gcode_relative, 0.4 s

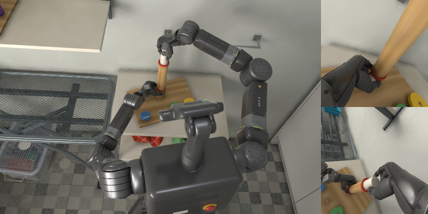R 601 -50 307, 0 -1 -100, 87 49 -1, 16, tips 16 26 124, 16 70 125, 7 45 63, -10 42 56, -22 42 51. L 601 -44 48, 6 -84 -55, -100 -8 0, 16, tips 15 -25 124, 15 -69 126, 7 -45 63, -10 -43 56, -22 -42 51. Base. Camera -281 202 1217, 55 -16 -82, -20 -98 6

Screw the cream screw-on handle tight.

T1 G91 G1 X-0.1 Y0.6 Z0.7 A-0.3 B-0.1 C-46.2 S1.1
T2 G91 G1 X0.0 Y0.0 Z0.0 A0.0 B0.0 C0.0 S1.3
